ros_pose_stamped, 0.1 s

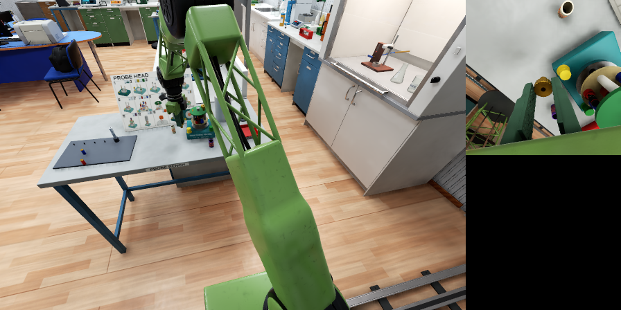R 874 245 115, 0 0 -100, 90 -43 0, 25. Base. Camera 20 176 679, 71 -16 -69, -22 -97 0
pose: {position: {x: 0.8735, y: 0.2445, z: 0.1145}, orientation: {x: 0.845, y: 0.534, z: 0.000, w: 0.002}}
gripper: {position: 0.0246}
base: {forward: 0.0000, left: 0.0000, turn_left: 0.000}

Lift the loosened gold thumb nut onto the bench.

pose: {position: {x: 0.8613, y: 0.2555, z: 0.0983}, orientation: {x: 0.917, y: 0.399, z: 0.000, w: 0.002}}
gripper: {position: 0.0187}
base: {forward: 0.0000, left: 0.0001, turn_left: 0.000}
